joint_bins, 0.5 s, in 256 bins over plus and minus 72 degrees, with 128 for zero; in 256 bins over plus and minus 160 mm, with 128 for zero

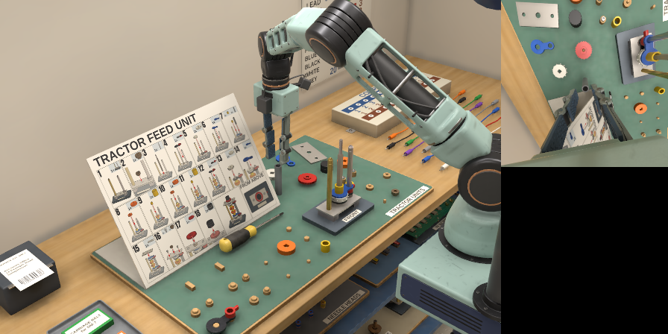R joints -24 49 -47 84 38 64 60, 592 -50 933, 0 0 -100, -100 0 0, 33. Torso joints 353. Base. Camera -379 981 1748, 62 -60 -52, -71 -70 -4

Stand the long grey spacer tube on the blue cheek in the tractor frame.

129 133 129 130 134 123 124 61 127 128 128 128
